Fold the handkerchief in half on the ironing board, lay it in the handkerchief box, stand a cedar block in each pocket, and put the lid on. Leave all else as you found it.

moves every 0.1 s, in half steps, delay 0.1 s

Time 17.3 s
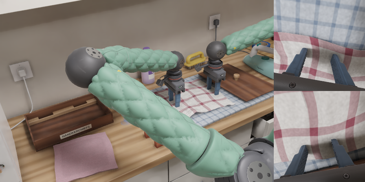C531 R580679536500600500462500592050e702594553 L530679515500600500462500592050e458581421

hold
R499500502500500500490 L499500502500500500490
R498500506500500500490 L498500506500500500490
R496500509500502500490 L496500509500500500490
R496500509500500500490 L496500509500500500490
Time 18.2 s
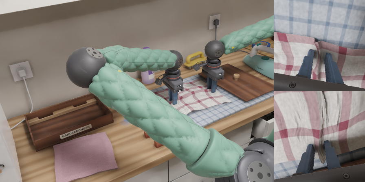C531 R579679539500600500462500593020e701595553 L529679518500600500462500592020e457582423

R496500509500500500490 L497500507500500500490
R497498507500500500494 L495500507500500500494
R497498507500500500495 L494500508500500500495
R500498506 L497498507
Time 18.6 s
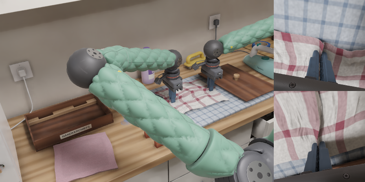C531 R578679541500600500462500593003e700595554 L528679520500600500462500592003e458582424

R500498504 L498498504
hold
hold
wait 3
R498480504e494494500 L498482504
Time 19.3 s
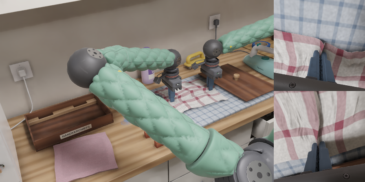C531 R578679542500600500462500593003e700595554 L528679521500600500462500592003e458582424

R496460509e495488496 L496460509
R494436515e497484492 L496436516
R494422519e497482492 L493420521
R492410525e493478491 L492412525
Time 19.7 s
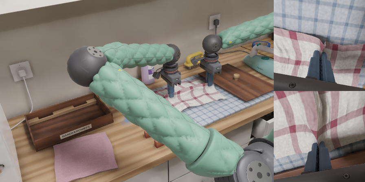C531 R577669545500600500462500593003e701591551 L527669524500600500462500593003e459579422

R489410526e489480491 L490410524
R489412526e486480492 L489410526
R491416522e486480492 L490416524
R497442507 L497442507
